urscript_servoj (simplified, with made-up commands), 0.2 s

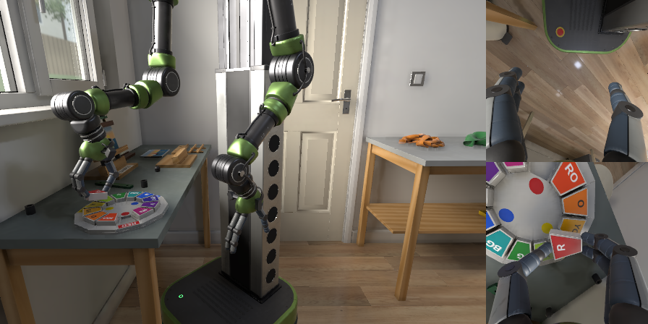R joints -20 0 85 5 -112 8, 417 -91 816, 22 7 -97, 95 20 23, 42, tips 0 -30 145, 12 29 147, -12 29 147. L joints -3 -27 77 0 -90 0, 111 219 666, 0 0 -100, -100 5 0, 126, tips 0 75 145, 12 -74 147, -12 -74 147. Torso joints 747. Base. Camera 626 700 1089, -69 -68 -26, -70 71 -1
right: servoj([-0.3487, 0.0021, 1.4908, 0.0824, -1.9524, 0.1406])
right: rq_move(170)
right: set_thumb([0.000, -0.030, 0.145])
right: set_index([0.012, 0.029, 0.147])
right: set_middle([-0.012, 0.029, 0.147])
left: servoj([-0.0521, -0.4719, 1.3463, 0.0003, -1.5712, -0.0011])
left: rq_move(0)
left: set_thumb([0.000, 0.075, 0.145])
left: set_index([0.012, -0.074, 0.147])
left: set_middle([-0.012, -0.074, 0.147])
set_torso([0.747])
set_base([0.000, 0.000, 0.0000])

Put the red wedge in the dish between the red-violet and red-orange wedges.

right: servoj([-0.3362, 0.0168, 1.4612, 0.4022, -1.8851, 0.6433])
right: rq_move(200)
right: set_thumb([0.000, -0.022, 0.143])
right: set_index([0.012, 0.022, 0.145])
right: set_middle([-0.012, 0.022, 0.145])
set_base([0.000, 0.000, -0.0001])
